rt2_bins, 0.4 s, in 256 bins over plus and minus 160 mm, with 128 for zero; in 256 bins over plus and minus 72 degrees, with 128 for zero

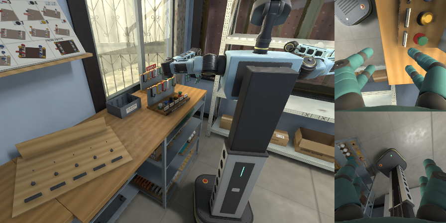R 347 -301 271, 0 0 -100, -68 -73 0, 112, tips 19 -66 131, 19 66 131, -19 66 131, -19 -66 131. L 453 293 198, 1 0 -100, 51 86 1, 59, tips 19 38 131, 19 -38 131, -19 -38 131, -19 38 131. Base. Camera -837 369 676, 85 9 -52, 11 -99 0

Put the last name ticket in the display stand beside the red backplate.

0 128 128 128 128 128 128 0 128 128 128 128 128 128 128 128 128 128 128 128 108 98 176 128 128 128 120 128 128 128 128 128 128 128 128 128 128 128 128 128 128 128
